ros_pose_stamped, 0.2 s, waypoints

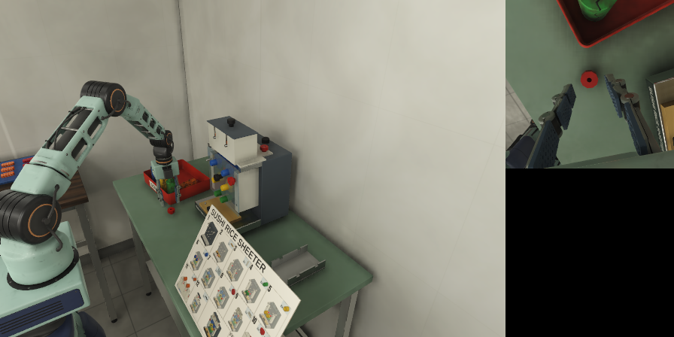R 463 398 69, 0 1 -100, 100 -8 0, 50. Base. Camera 137 -758 841, 47 74 -48, 84 -54 0
pose: {position: {x: 0.4630, y: 0.3977, z: 0.0692}, orientation: {x: -0.736, y: -0.677, z: -0.004, w: 0.003}}
gripper: {position: 0.0504}
base: {forward: 0.0000, left: 0.0000, turn_left: 0.000}

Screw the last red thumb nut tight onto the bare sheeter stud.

pose: {position: {x: 0.4630, y: 0.3977, z: 0.0612}, orientation: {x: -0.736, y: -0.677, z: -0.004, w: 0.003}}
